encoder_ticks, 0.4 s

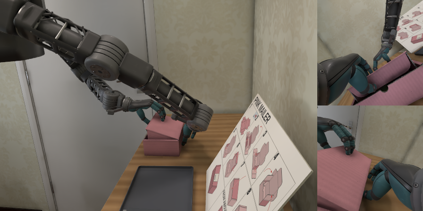R joints 64 17 -123 29 7 55 87, 588 -135 850, -21 38 -90, 49 84 24, 40, tips 15 19 124, 21 74 125, 4 74 125, -13 75 122. L joints 30 24 -81 94 -45 -48 92, 496 -56 910, 55 -23 -80, -74 31 -60, 33, tips 15 -23 124, 21 -71 125, 4 -71 125, -13 -69 122. Torso joints 657. Base. Camera 305 -1058 1283, 19 94 -28, 97 -22 -7
2776,2245,643,2376,2127,2679,3037,40,15,19,124,21,74,125,4,74,125,-13,75,122,2386,2318,1126,3116,1534,1501,3095,33,15,-23,124,21,-71,125,4,-71,125,-13,-69,122,657,0,0,2048

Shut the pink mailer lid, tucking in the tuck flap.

2777,2245,643,2377,2127,2678,3037,39,15,20,124,21,73,125,4,74,125,-12,74,122,2468,2319,1123,3158,1895,1450,2869,25,15,-22,124,21,-71,125,4,-73,125,-13,-70,122,657,0,0,2048
